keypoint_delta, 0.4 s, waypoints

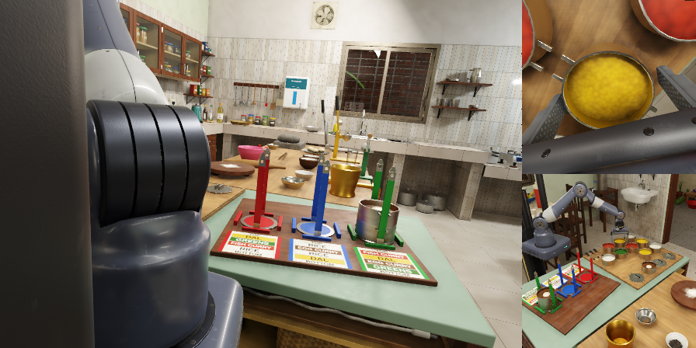R -467 269 751, 0 100 0, 55 0 -83, 110. Base. Camera 316, 2 22 98, 100 -9 0

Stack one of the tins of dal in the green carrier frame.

R500501500514500479485500523 B500500500
